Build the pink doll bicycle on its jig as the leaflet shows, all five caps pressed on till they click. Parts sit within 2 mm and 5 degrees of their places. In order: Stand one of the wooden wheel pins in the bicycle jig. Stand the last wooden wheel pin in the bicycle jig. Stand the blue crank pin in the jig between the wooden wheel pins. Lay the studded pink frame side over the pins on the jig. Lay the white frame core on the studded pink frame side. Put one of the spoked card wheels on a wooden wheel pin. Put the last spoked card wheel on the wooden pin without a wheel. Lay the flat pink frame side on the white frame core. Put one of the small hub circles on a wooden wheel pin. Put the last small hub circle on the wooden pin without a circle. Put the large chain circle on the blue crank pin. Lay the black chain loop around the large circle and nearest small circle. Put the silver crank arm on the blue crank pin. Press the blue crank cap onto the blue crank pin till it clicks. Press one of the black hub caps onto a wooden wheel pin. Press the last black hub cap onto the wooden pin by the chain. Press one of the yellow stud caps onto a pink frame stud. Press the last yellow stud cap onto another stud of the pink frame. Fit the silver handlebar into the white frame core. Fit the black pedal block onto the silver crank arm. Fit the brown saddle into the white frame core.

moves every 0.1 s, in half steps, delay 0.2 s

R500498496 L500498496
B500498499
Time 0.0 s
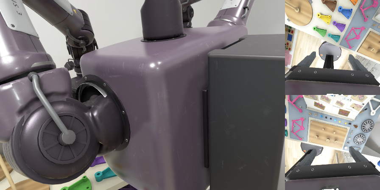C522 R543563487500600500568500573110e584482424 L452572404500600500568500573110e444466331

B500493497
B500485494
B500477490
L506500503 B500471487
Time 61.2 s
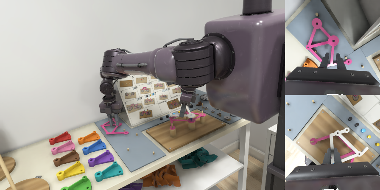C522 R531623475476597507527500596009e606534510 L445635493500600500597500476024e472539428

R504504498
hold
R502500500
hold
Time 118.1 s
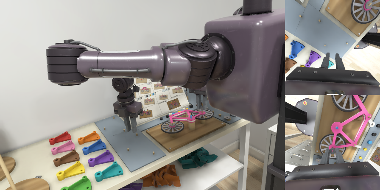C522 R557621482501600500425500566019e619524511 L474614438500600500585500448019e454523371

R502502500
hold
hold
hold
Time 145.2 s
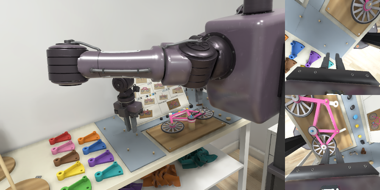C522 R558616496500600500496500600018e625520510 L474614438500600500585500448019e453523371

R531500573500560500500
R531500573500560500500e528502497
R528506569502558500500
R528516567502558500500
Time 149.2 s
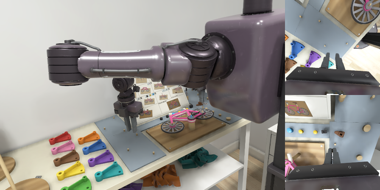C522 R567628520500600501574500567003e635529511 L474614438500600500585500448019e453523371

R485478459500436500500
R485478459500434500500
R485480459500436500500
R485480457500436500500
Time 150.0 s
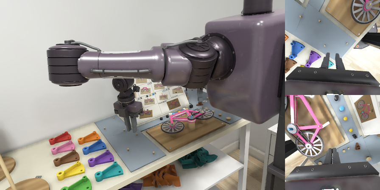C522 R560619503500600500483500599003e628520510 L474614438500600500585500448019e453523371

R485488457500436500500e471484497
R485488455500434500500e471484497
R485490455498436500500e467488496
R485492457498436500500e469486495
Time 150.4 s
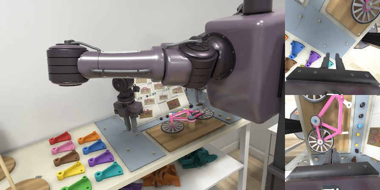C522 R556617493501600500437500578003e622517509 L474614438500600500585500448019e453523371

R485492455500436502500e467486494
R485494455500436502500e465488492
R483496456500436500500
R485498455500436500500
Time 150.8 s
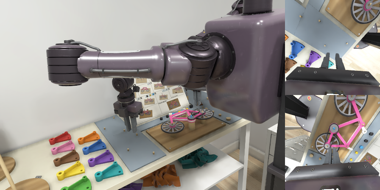C522 R552615484500600500408500539003e614513508 L474614438500600500585500448019e453523371

R485498455500436502500
R485500457498434502500
R485502457498436500500e458488485
R485504457500440500500
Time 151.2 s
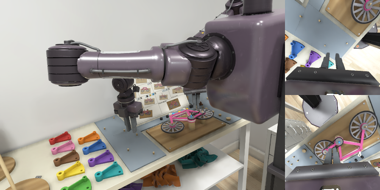C522 R548615474500600500401500489003e606512506 L474614438500600500585500448019e453523371

R487504459500448500500
R493508475500468500500
R501510492
R504508500
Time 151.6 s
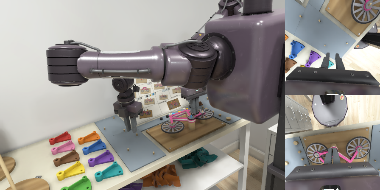C522 R545617466501600500411501454003e598510503 L474614438500600500585500448019e453523371

R504506502
hold
hold
hold
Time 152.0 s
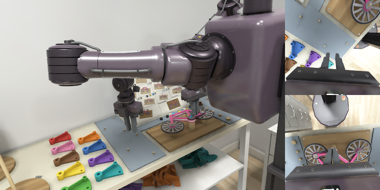C522 R545618466501600500412500453003e597511503 L474614438500600500585500448019e453523371

hold
R502502500
R502504500
R504508498
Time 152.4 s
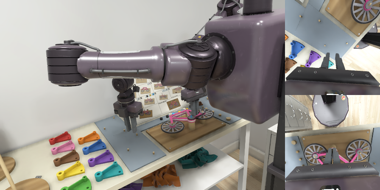C522 R545618466501600500411501454003e597511503 L474614438500600500585500448019e453523371

R504510498
R502510500
R502508500
hold
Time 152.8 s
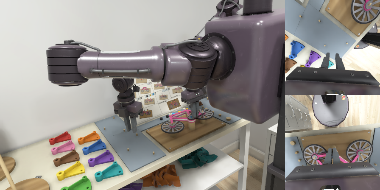C522 R545621466501600500411501454003e597513503 L474614438500600500585500448019e453523371

hold
hold
R502502500
R502506500
R502508498
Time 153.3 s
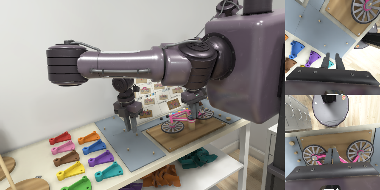C522 R545621466501600500411501454003e596513503 L474614438500600500585500448019e453523371

R502508498
hold
hold
R502500500500500502510
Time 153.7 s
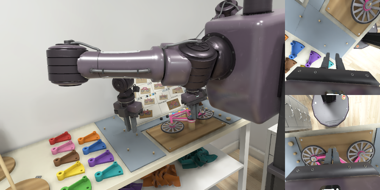C522 R545623466501600500411501454003e596514503 L474614438500600500585500448019e453523371

hold
hold
hold
hold
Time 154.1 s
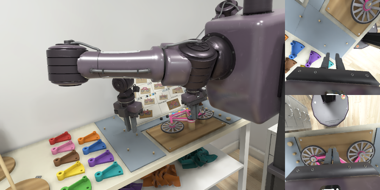C522 R545623466500600500411500454003e596514503 L474614438500600500585500448019e453523371

hold
R504498500
R504484500
R502464500500502500517
R493466523500514500500
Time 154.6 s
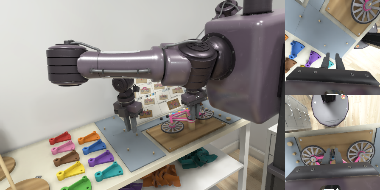C522 R545623466500600500411500454013e596514503 L474614438500600500585500448019e453523371

R481482559500532500500e519492504
R471490584500548500500
R469492596500558500500
R467500598500564500500
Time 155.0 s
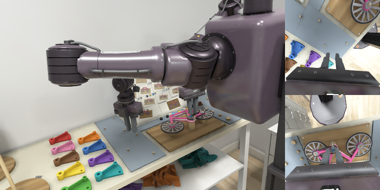C522 R542617474500600500405500469030e600511504 L474614438500600500585500448019e453523371

R465510597500562500500
R466524592500544500500e478526501
R466540588502520500500e467528496
R469554578e459540493
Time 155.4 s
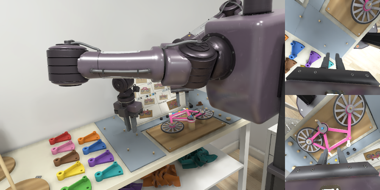C522 R534618496500600500401500515030e600516505 L474614438500600500585500448019e453523371

R471566566500500502500e457550491
R479560549
R487548530
R494528515
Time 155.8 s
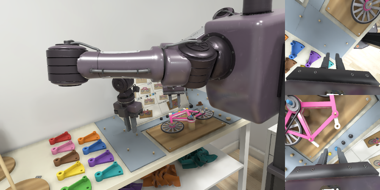C522 R527631513501600499402501520030e591526504 L474614438500600500585500448019e453523371

R498510504
hold
hold
R502508496
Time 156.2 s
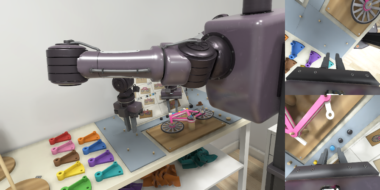C522 R525636516500600500402500520030e589529503 L474614438500600500585500448019e453523371

R501518494
R501522494
R504520496
R504512498
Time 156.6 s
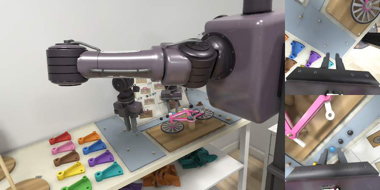C522 R525639515500600500402500520030e589531503 L474614438500600500585500448019e453523371

hold
hold
R504498500500500500469
hold
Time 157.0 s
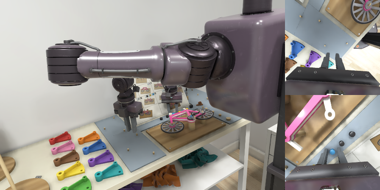C522 R525641515500600500402500520030e588532503 L474614438500600500585500448019e453523371

R502498500
hold
hold
hold
hold
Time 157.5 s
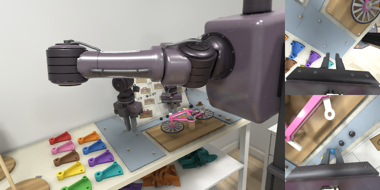C522 R525641515500600500402500520017e588532503 L474614438500600500585500448019e453523371

R504490500
R504480500
R502474500
R502472498
R502480498
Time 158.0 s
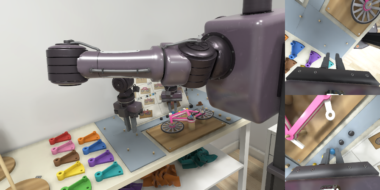C522 R525638515500600500402500520017e589530503 L474614438500600500585500448019e453523371

hold
hold
R506476495
R511450487
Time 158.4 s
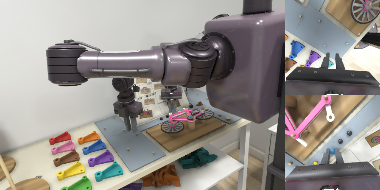C522 R525636515500600500402500520017e590528503 L474614438500600500585500448019e453523371

R520436465e525456505
R534436442e533454506
R544448426e537464508
R547462418e533474506
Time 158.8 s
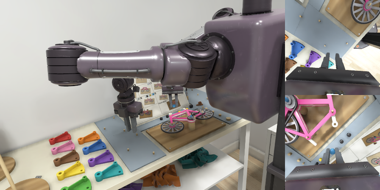C522 R529623508500600500402500520017e596519505 L474614438501600500585500448019e453523371

R546470412
R544474410
R540480409
R530488410
